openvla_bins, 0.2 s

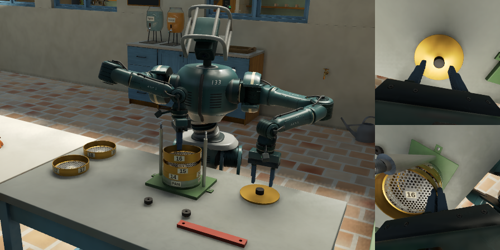R -34 86 1595, -1 98 20, -19 -20 96, 3. L 279 211 1471, -3 95 32, -92 -15 37, 55. Base. Camera 727, 3 -95 -32

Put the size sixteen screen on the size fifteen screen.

127 129 132 135 128 129 1 128 128 128 128 128 128 128 128 128 128
